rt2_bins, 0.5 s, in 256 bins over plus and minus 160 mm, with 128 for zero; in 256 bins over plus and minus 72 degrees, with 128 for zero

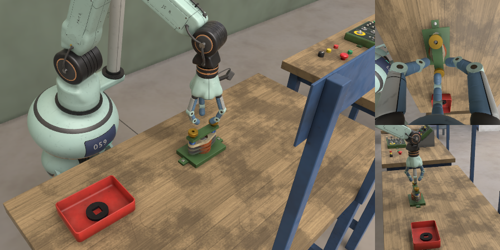R 421 87 137, 1 1 -100, 72 -69 0, 35, tips 0 -26 146, 23 13 145, -21 13 146. Base. Camera 911 -649 791, -47 63 -61, 78 62 5

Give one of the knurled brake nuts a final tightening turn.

0 123 100 121 128 128 191 194 128 127 129 130 129 129 126 128 129 128 128 128
